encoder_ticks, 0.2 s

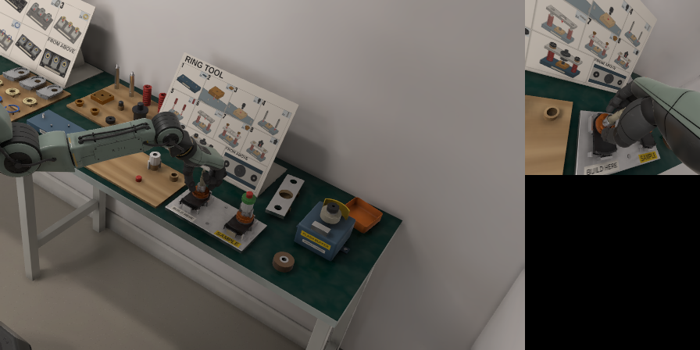R joints 7 26 76 8 -63 -10, 763 -36 850, 4 2 -100, 100 5 4, 34, tips 19 30 149, 31 82 150, 8 82 150, -13 48 80. Torso joints 672. Camera 172 -1151 1863, 46 65 -60, 87 -45 18
2125,2348,2910,2134,1328,1931,34,19,30,149,31,82,150,8,82,150,-13,48,80,672

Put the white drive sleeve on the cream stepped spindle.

2126,2353,2942,2137,1290,1929,33,19,30,149,31,82,150,8,82,150,-13,48,80,672
